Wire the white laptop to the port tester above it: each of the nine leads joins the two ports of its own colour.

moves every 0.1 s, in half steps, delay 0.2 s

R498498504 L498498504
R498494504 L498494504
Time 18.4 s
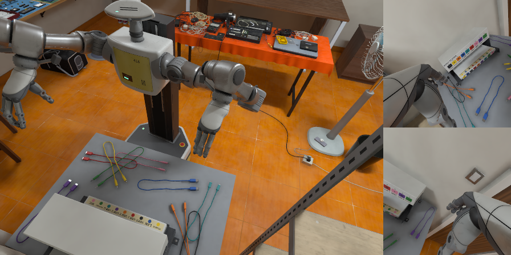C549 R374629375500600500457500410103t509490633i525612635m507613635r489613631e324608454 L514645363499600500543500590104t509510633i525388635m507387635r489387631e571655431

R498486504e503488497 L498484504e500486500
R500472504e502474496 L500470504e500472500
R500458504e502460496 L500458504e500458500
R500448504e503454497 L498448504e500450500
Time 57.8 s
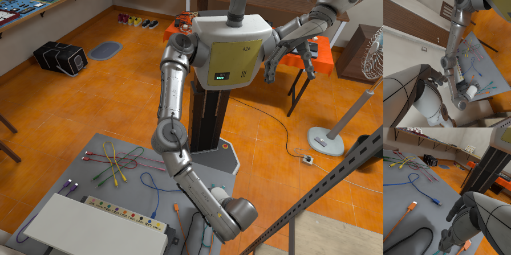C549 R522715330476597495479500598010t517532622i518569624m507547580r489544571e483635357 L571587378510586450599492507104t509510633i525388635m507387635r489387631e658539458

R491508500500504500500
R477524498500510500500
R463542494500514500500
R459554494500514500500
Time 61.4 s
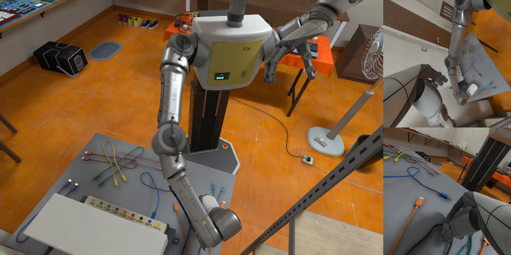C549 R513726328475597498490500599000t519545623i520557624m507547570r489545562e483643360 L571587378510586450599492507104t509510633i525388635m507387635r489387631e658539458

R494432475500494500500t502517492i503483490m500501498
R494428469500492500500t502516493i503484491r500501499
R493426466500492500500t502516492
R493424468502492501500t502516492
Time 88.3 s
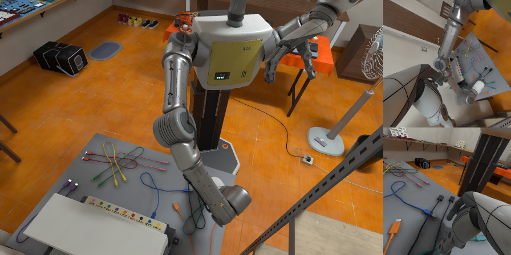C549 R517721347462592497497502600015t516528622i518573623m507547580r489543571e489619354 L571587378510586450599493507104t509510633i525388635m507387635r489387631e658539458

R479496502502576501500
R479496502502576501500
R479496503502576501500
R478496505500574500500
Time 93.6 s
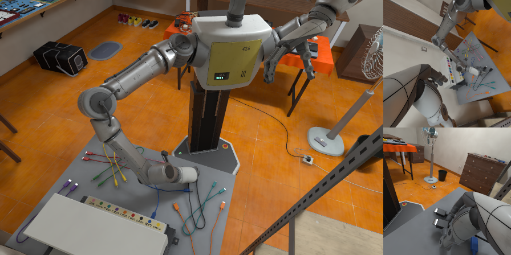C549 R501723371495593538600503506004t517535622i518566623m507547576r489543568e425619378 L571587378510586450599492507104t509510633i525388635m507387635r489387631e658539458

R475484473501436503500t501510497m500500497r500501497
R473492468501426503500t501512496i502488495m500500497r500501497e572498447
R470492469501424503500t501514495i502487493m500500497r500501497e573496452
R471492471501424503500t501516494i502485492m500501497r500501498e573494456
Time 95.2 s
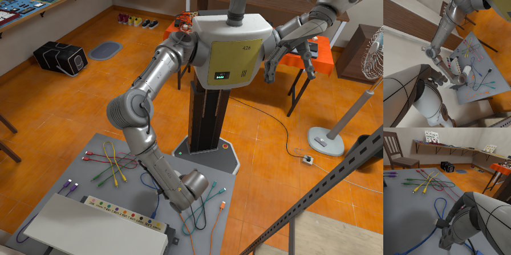C549 R474715345466592479457505590005t517536622i519566623m507549568r489547560e457606359 L571587378510586450599492507104t509510633i525388635m507387635r489387631e658538458

R461492471497426501500t502519492e475482511
R461496465497430501500t502519492e470484513
R462500458499440502500t502519493e467494514
R471506458499462502500t502519493e473508512
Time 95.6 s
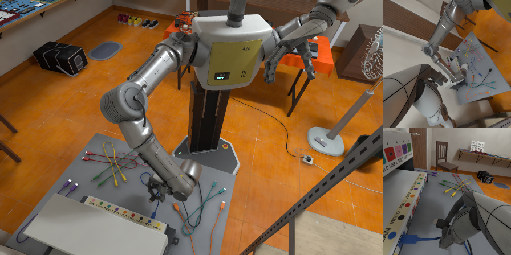C549 R467714338481592464418505557005t517536622i519566623m507549568r489547560e454602361 L571587378510586450599492507104t509510633i525388635m507387635r489387631e658539458

R482508463t502519493e487516505
R493506477t502519492e492512503
Rt501517493i503484492e497506501
Rt501511496i502489495r499500499
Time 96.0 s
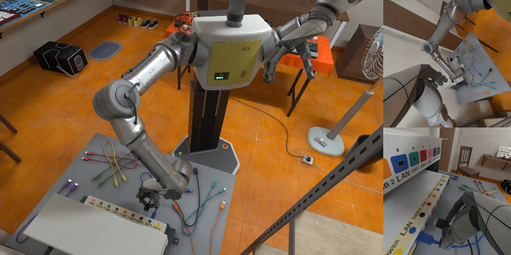C549 R462715330489591461407505537005t517536622i519566623m507549568r489547560e448602363 L571587378510586450599492507104t509510633i525388635m507387635r489387631e658539458

Rt500509498i501491497
Rt500509498
R499498497t501510497
R498498490t501510497i502490496
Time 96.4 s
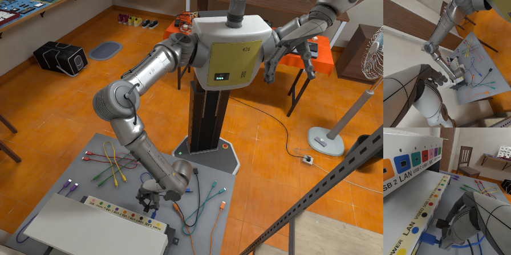C549 R462715329489591461407505537005t517535622i518566623m507549568r488547560e448602364 L571587378510586450599492507104t509510633i525388635m507387635r489387631e658540458

R498498490
R497498492498498499500
R498498495
R499498497
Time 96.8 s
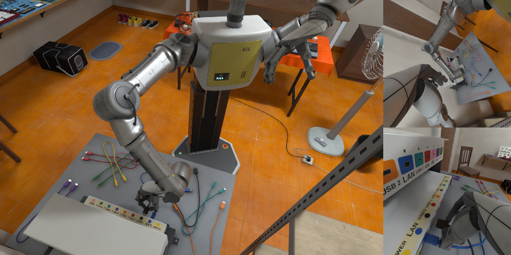C549 R461715327489591461407505537005t517536622i519566624m507549568r488547559e448603363 L571587378510586450599492507104t509510633i525388635m507387635r489387631e658540458

R497498497t501511496i502489495r500500501
R498498495t501513496i502487494
R498498495t501515495i502485493
R498500495t502517494i503483492
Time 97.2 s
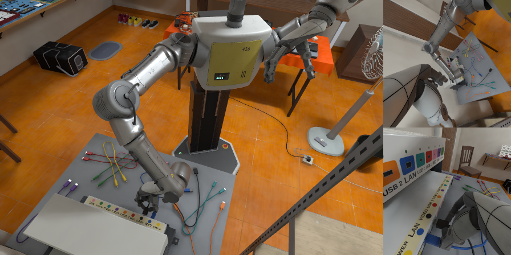C549 R461715327490591460407506536005t517536622i519566624m507549568r488547560e448603364 L571587378510586450599492507104t509510633i525388635m507387635r489387631e658540458

R498500495500502500500t502519493i504481490
Rt502521492i504479489
Rt502521491i502479488
Rt502520492
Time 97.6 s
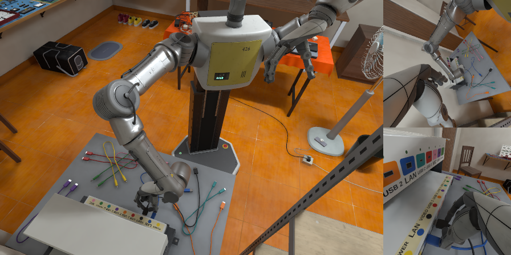C549 R461715327490591460407506537004t517537622i522566624m507549568r488547560e447603364 L571587378510586450599492507104t509510633i525388635m507387635r489387631e658540458

Rt503524490i502476486
Rt503528487i503472482
R502500495t504529487i504472482
Rt504529486
Rt504529486
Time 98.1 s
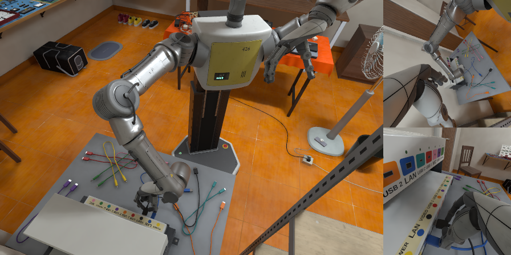C549 R461715327490591460407506536004t517537622i520566623m507549568r488547560e447603364 L571587378510586450599492507104t509510633i525388635m507387635r489387631e658540457

R501500494497502501500t504529486
R502502492495502502500t504529486
R501502489492502503500t504529486
R501502489491502505500t504529486
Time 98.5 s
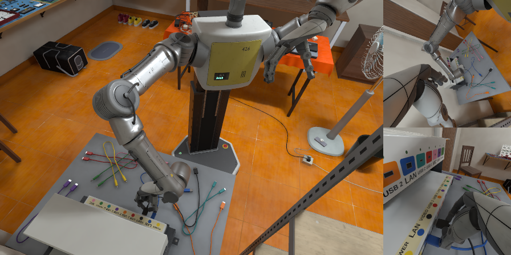C549 R461715327490591459407506536004t517537622i519566623m507549568r488547560e447603364 L571587378510586450599492507104t509510633i525388635m507387635r489387631e658540457

R500502487491502505500t504529486
R499504484492502503500t504529486
R497504479494502504500t503529486
R496504476495502502500t503529486
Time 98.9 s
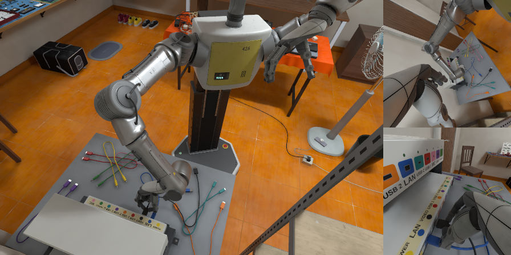C549 R461715326488588454407506536004t517537622i518566623m507549568r488547560e449603363 L571587379510586450599492507104t509510633i525388635m507387635r489387631e658540457

R496506476t503529486
Rt503529486
R499506488504502500500t503529487
R502506496509500500500t503529487
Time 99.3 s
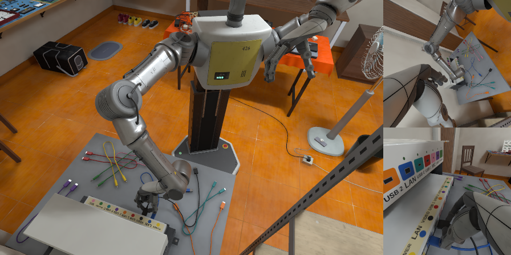C549 R460715325488586451407507536004t517537621i518566623m507549568r488547560e449603363 L571587379510586450599492507104t509510633i525388635m507387635r489387631e658540457

Rt503529487
R502506496t503529487
R502506496502500501500t503529487
Rt503529487
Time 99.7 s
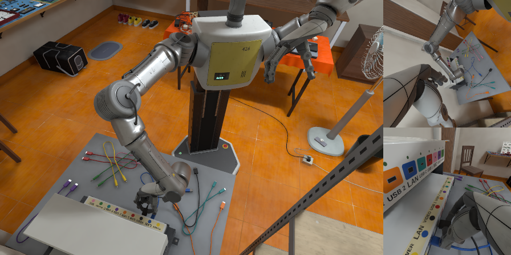C549 R460715324488588454407506536004t518537621i518567623m507549568r488547560e448603363 L571587378510586450599492507104t509510633i525388635m507387635r489387631e658540457

Rt503529487
R502506496502500501500t502522491i505477488
R501504498509500500500t501508498i502491497
R499502502515500496500t500499500i500500501
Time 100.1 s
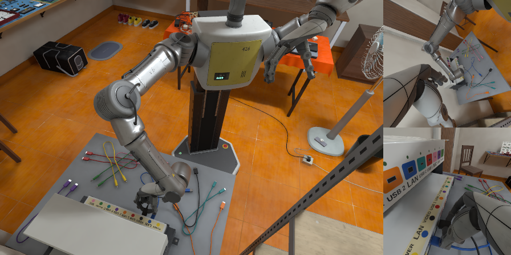C549 R460715325488588455407507537004t518537621i518567623m507549568r488547560e448603363 L571587378510586450599492507104t509510633i525388635m507387635r489387631e658540457

R499502502512500497500i500501500
Rt500499500
R502502510500500504500t500499500i500500499
R505502518498498505500t499497500i499502499
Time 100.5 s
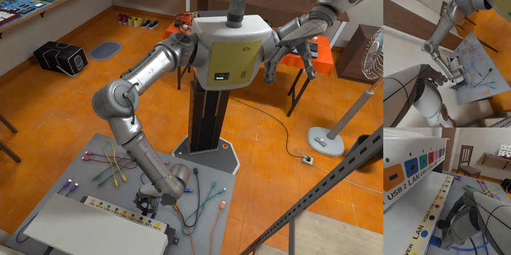C549 R460715325490592461408506538006t517536621i518568624m507549568r488547560e447602364 L571587378510586450599492507104t509510633i525388635m507387635r489387631e658540457

R506502525495498506500t499495500i499503499
R507502523495498506500i499503500
R504500515i500501500m500499502r500499502
R503498508t500499501m500499506r500498505
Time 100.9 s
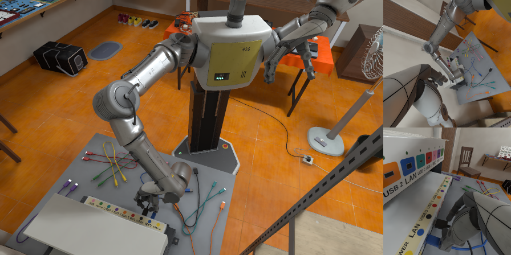C549 R461715327488591460407504537010t517533621i518571623m507549568r488547560e448603363 L571587378510586450599492507104t509510633i525388635m506387635r489387631e658540458

Rm500498508r501499506
Rm500499508r501499506
Ri500499501m500500507r501498506
Rt500504501i500496501
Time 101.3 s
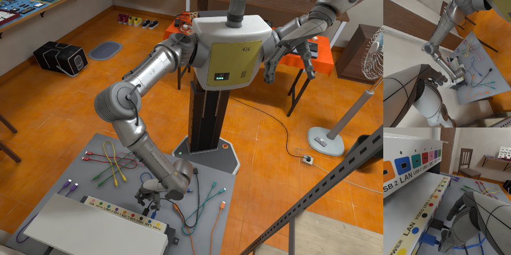C549 R461715329487590458407503536013t516530622i518572623m507547573r489545565e449603363 L571587378510586450599492507104t509510633i525388635m507387635r489387631e658540458

Rt501504500
Rt501505500i501494500
Rt501505500i501494500
Rt501505500i501494500
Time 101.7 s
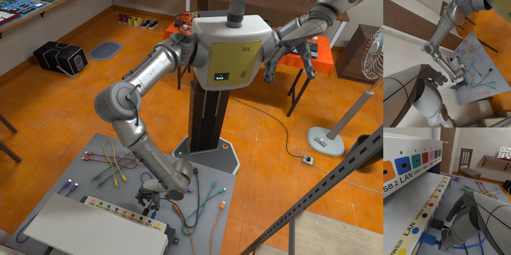C549 R461715329487590458407503536008t517533622i518569624m507547580r490543571e449603363 L571587378510586450599492507104t509510633i525388635m507387635r489387631e658540458

Rt501505500i501494500
Rt501505500i501494500
Rt501505500i501494499
Rt501505500i500495499
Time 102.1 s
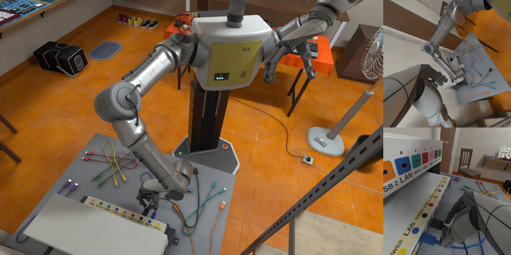C549 R461715329487590458407503536000t518539622i519562624m507547580r490543571e449603363 L571587378510586450599492507104t509510633i525388635m507387635r489387631e658540458

Rt501506498i501494497m500500499
Ri501493497m500500498r500501499
Rt501506497m500500497r500501498
Rt501506498m500500497r500500497
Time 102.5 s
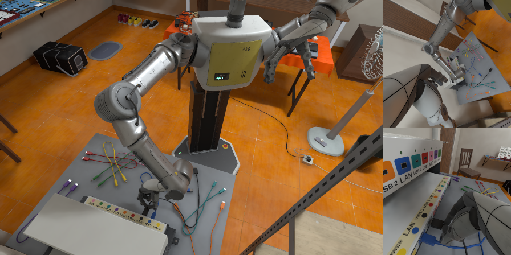C549 R461715329487590459407503536000t518542623i520558624m507547579r490543571e449603363 L571587378510586450599492507104t509510633i525388635m507387635r489387631e658540458

Rr500500497
Rm500500498
hold
R499500497
R497504492
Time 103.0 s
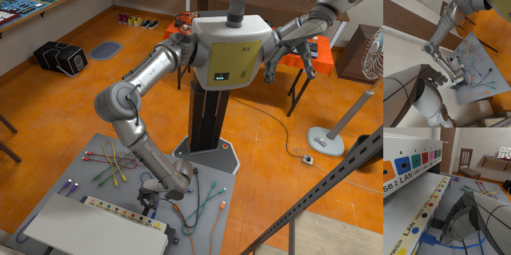C549 R461715329487590458407503536000t518542623i520558625m507547576r490544567e449603363 L571587378510586450599492507104t509510633i525388635m507387635r489387631e658540458

R495502487
R493500481
R492500479e511500494
R493500481e511500494
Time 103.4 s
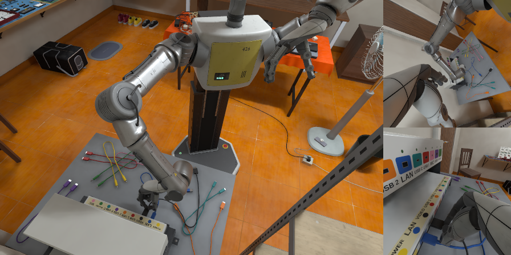C549 R461716328487590459407503536000t518542623i520558625m507547575r490544567e449604363 L571587379510586450599492507104t509510633i525388635m507387635r489387631e658540458

R492500479i501494497m500500501e503502499
R493502481r500500501
R496500489
R497500497497500501500
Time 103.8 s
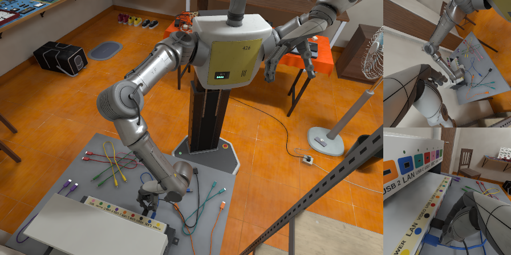C549 R461716328487590459407503536000t518542622i519557624m507547576r490544567e450603362 L571587379510586450599493507104t509510633i525388635m507387635r489387631e658539457

R498500499
hold
hold
Rt501506498
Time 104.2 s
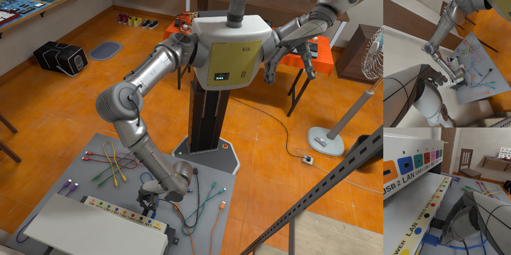C549 R461716328486590458407503536000t518542622i519557624m507547576r490544568e450603362 L571587378510586451599492507104t509510633i525388635m507387635r489387631e658540457

Rt500502499i500498498m499500501r500500501
Rt499495499i499506499m499500502r500500502
Rt499490500i499512500m500500502r500500503
Rt498490500i498512500m500500502
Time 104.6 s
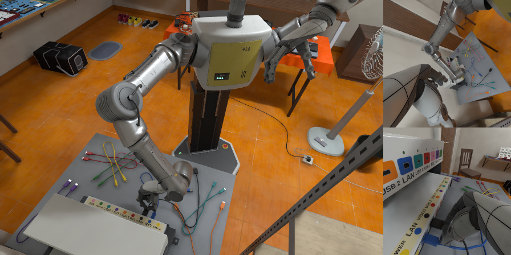C549 R461716328486590458407503536000t518542622i519558624m507547577r490544569e450603362 L571587378510586450599492507104t509510633i525388635m507387635r489387631e658540457

Rt498490501i499507500m500500502
Rt499492501
Rt499494501
R501496503
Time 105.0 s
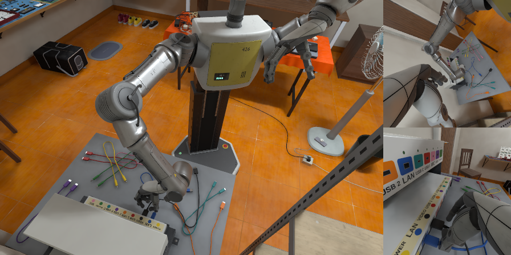C549 R461716327486590458407503536010t517532622i518570623m507547580r490544571e450603363 L571587378510586450599492507104t509510633i525388635m507387635r489387631e658540458

R500482504
R493468515500502500500t500498501
R474472547503508499500t500502500
R452488581505514498500t501503500
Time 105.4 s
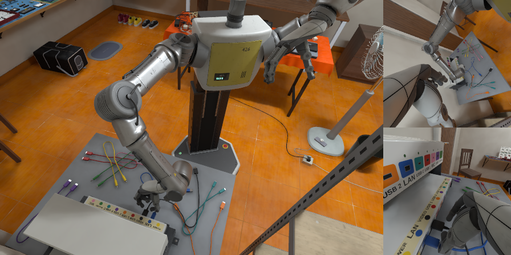C549 R461714327487590458407503536014t516528622i518570623m507547580r490544571e449602363 L571587378510586450599492507104t509510633i525388635m507387635r489387631e658540458

R437500603507518499500
R431502612507520499500t500502500e424506546
R430502613508522497500
R430504613508522497500
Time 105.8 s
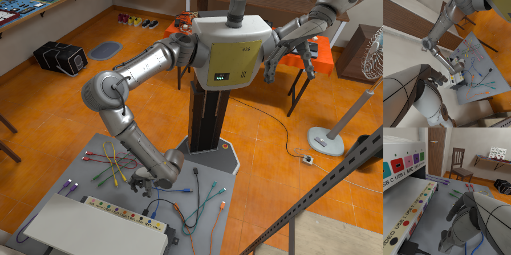C549 R450711344484591463411503545012t516530622i518570623m507547580r490544571e439598368 L571587378510586450599492507104t509510633i525388635m507387635r489387631e658540458

R433504612508522497500
R434502615508520497500e425506571
R433502612506520496500
R430502613506520496500
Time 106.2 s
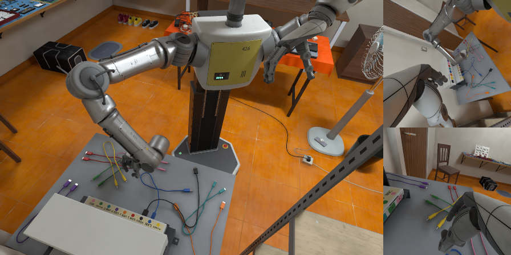C549 R436712367481593470419502559011t516531622i518570623m507547580r490544571e424599380 L571587378510586450599492507104t509510633i525388635m507387635r489387631e658539458

R432502614506522496500e438494586
R433502612506522496500e443492591
R433502612506520496500
R434502611506520496500
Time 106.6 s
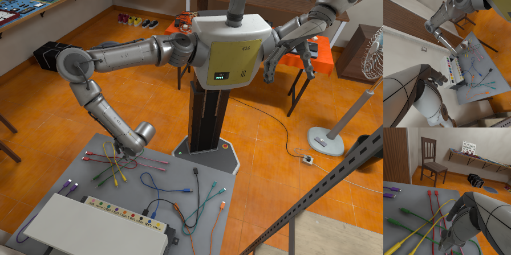C549 R422713391480595477429502570011t516531622i518570623m507547580r490544571e409598398 L571587378510586450599492507104t509510633i525388635m507387635r489387631e658539457

R436502607506520496500
R441500600506518496500
R453498579503514497500
R470498552503510499500
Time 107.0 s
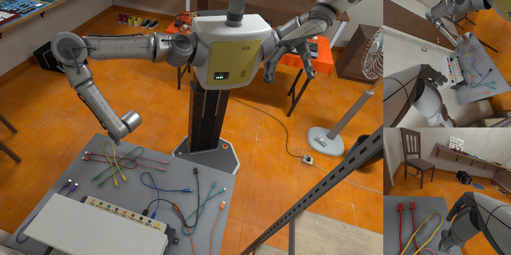C549 R408714414480596483439501579011t516531622i518570623m507547580r490544571e400594416 L571587378510586450599492507104t509510633i525388635m507387635r489387631e658539457

R487498525
hold
hold
hold
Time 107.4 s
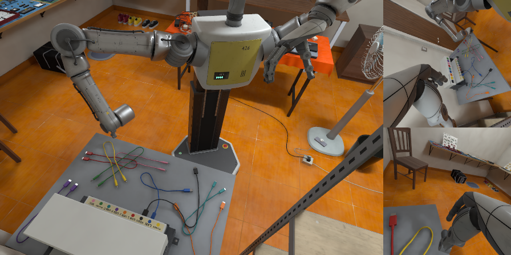C549 R402714423480597486444500583011t516531622i518570623m507547580r490544571e398591425 L571587378510586450599492507104t509510633i525388635m507387635r489387631e658539457

R501498503
hold
R494508499
R479526488498504504500
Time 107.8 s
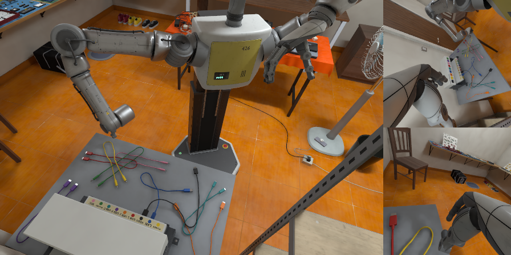C549 R402714423480597486444500583011t516531622i518570623m507547580r490544571e398591425 L571587378510586450599492507104t509510633i525388635m507387635r489387631e658539457

R468542483495506506500
R463554479494506508500
R472554485497504507500
R485544493498502504500
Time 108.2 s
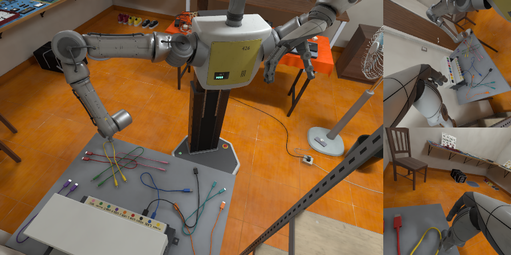C549 R397721420477596485446500584011t516531622i518570623m507547580r490544571e398594421 L571587378510586450599492507104t509510633i525388635m507387635r489387631e658539457

R499524502e501524489
R503508503
hold
Rt500504499i500496499m500500499r500500499
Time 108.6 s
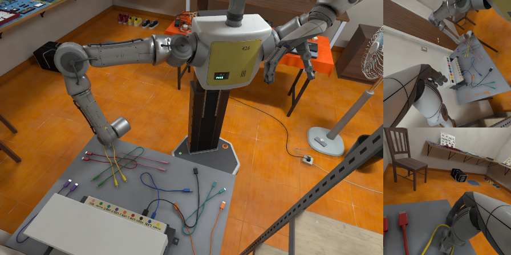C549 R394729418474595484448500585010t517532622i518570623m507547580r490544571e400602414 L571587378510586450599492507104t509510633i525388635m507387635r489387631e658539457

Rt500508499i501493498m500500496r500500497
Rt501515495i502486494
Rt502524491i504478489m500500497r500500497
Rt502525489i504478487m500500497r500500497
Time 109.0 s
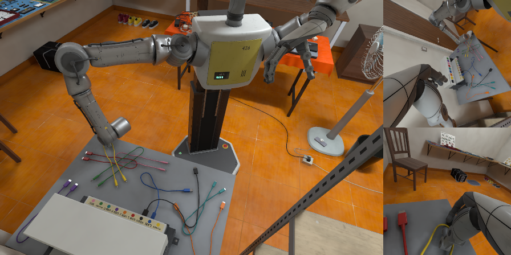C549 R394729418474595484447500585002t518537620i519564621m507547577r490544569e400602414 L571587378510586450599492507104t509510633i525388635m507387635r489387631e658539457

Rt501520492i503482491m500500497r500500497
Rt501516494i502485493m500500497r500500497
Rt501512495i502488495m500500497r500501497
R502490501t501512495i502488495m500500497r500501497
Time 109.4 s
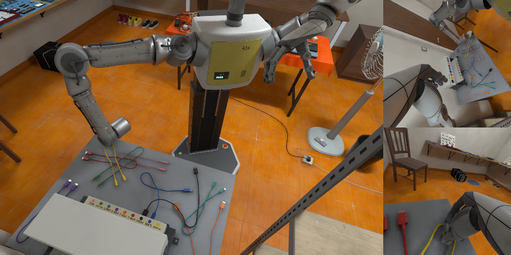C549 R394729418474595484447500585000t519545620i520558620m507547573r490544565e400603414 L571587378510586450599492507104t509510633i525388635m507387635r489387631e658539457

R503476499t501516493i500485492m500500497r499501497
R504456495t501517492i496488493m500501498
R508442493t502521489i498483489m500501498r500501498
R509440489t503526485i504477483m500501499r500501499
